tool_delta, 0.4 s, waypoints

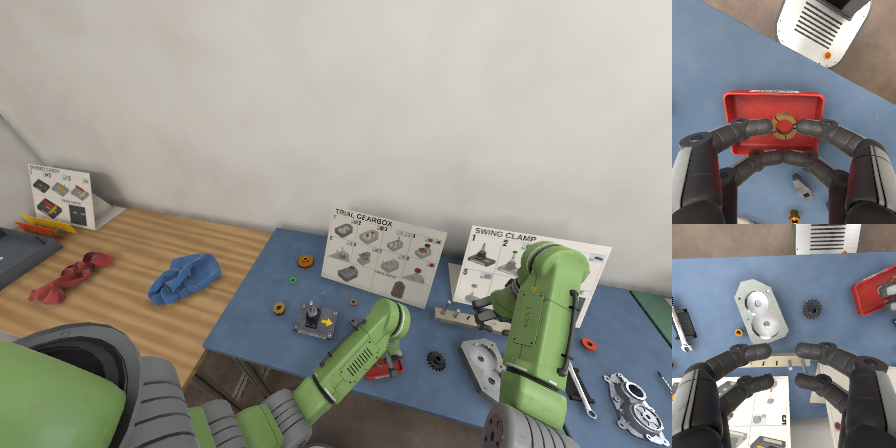R 407 612 281, 0 100 0, -97 0 24, 22, tips 18 -19 131, 18 19 130, -18 19 130, -18 -19 131. L 127 798 269, 0 100 0, -99 0 -17, 22, tips 19 19 131, 18 -19 130, -18 -6 131, -18 6 131. Base. Camera 842, 0 67 74, 100 0 0

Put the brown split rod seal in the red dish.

R500500500500500500500t500500500i500500500m500500500r500500500 L502490518500500499485t500498499i500504498m500505498r500495498 B500500500
